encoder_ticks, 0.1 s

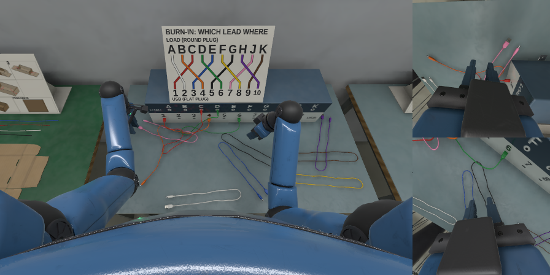R joints 5 4 117 17 -108 -43, 479 -192 177, 21 25 -94, 70 -71 -3, 26. L joints 14 21 86 0 -110 65, 533 325 127, -6 -1 -100, 98 -20 -6, 26. Torso joints 756. Base. Head 0 62. Camera 95 0 863, 47 0 -88, 0 -100 0
2108,2088,3377,2236,817,1560,26,2202,2286,3023,2045,796,2788,26,756,0,0,2048,2049,2753

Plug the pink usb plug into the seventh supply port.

2187,2042,3407,2282,809,1409,26,2209,2347,2930,2064,842,2642,26,756,0,0,2048,2047,2753
